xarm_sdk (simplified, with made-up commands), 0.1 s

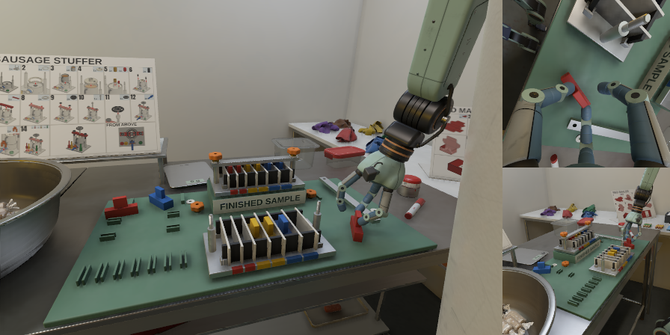R 320 -158 928, 20 27 -94, 98 -14 17, 40, tips 0 -29 146, 24 14 147, -24 14 147. Base. Camera -62 267 1225, 86 -36 -35, -38 -92 2
arm.set_servo_cartesian([320.3, -158.3, 928.4, 169.8, -17.1, 84.7])
arm.set_gripper_position(242)
arm.move_thumb(0.0, -28.5, 146.3)
arm.move_index(24.3, 14.1, 146.6)
arm.move_middle(-24.2, 13.9, 146.7)
base.move(0.0, 0.0, 0.0)

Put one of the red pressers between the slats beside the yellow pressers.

arm.set_servo_cartesian([320.3, -158.3, 928.6, 169.8, -17.1, 84.7])
arm.set_gripper_position(191)
arm.move_thumb(0.0, -24.6, 146.3)
arm.move_index(20.4, 12.2, 146.6)
arm.move_middle(-20.2, 12.0, 146.6)
base.move(-0.1, -0.2, 0.0)
